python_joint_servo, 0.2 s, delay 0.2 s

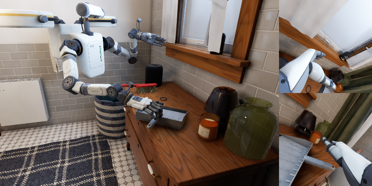R joints 41 32 -27 67 40 -31 11, 667 -255 70, 47 15 -87, 88 -2 47, 0, tips 64 96 80, 23 81 105, 5 85 111, -14 78 106, -32 69 92. L joints 25 52 16 142 42 -85 124, 448 248 382, 79 -59 -15, -57 -81 16, 96, tips 15 12 123, 21 -106 124, 4 -106 125, -13 -107 122, -28 -104 102. Torso joints 398. Camera 943 -883 470, -45 81 -37, 87 49 1
right.servo_j([0.713, 0.564, -0.468, 1.164, 0.693, -0.543, 0.189])
right.gripper.move(0.000)
right.move_thumb(0.064, 0.096, 0.080)
right.move_index(0.023, 0.081, 0.105)
right.move_middle(0.005, 0.085, 0.111)
right.move_ring(-0.014, 0.078, 0.106)
right.move_little(-0.032, 0.069, 0.092)
left.servo_j([0.429, 0.915, 0.281, 2.486, 0.740, -1.479, 2.169])
left.gripper.move(0.096)
left.move_thumb(0.015, 0.012, 0.123)
left.move_index(0.021, -0.106, 0.124)
left.move_middle(0.004, -0.106, 0.125)
left.move_ring(-0.013, -0.107, 0.122)
left.move_little(-0.028, -0.104, 0.102)
torso.move(0.398)

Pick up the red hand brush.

right.servo_j([0.802, 0.534, -0.570, 0.956, 0.975, -0.430, -0.082])
right.move_thumb(0.064, 0.096, 0.079)
right.move_ring(-0.013, 0.079, 0.107)
right.move_little(-0.032, 0.068, 0.091)
